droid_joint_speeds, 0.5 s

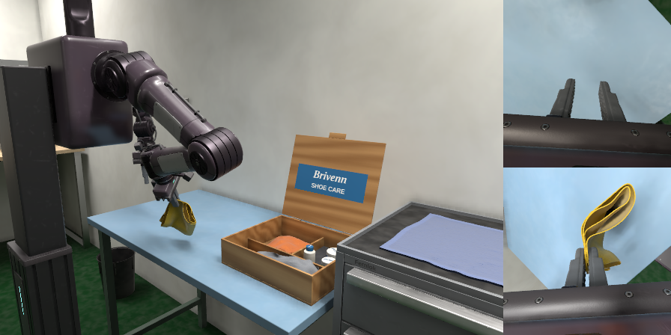R joints 14 59 -86 140 25 -60 -55, 282 -67 163, 49 30 -82, -70 -43 -57, 5. L joints 98 62 -123 123 -59 -6 2, 362 217 172, 0 -14 -99, -57 81 -11, 31. Torso joints 860. Base. Camera -363 -1035 523, 71 68 -21, 69 -72 0

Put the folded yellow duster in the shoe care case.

[-0.20, -0.11, 1.12, 0.02, -2.10, 0.01, 1.45, 1.00, 0.00, 0.00, 0.00, 0.00, 0.00, 0.00, 0.00, 0.72, 0.000, 0.000, 0.000, 0.000]
